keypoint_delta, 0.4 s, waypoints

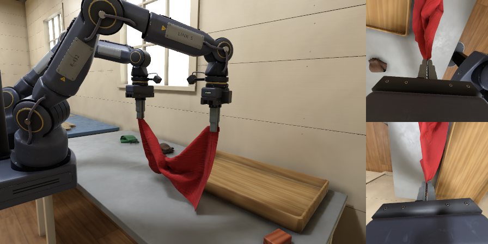R 99 125 646, 0 100 0, 51 0 86, 3. L -169 125 864, 0 100 0, -60 0 -80, 2. Base. Camera 1208, 0 17 99, 100 -3 0

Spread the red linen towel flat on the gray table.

R468442530500499507501499495 L449441584501500506499500496 B500500500
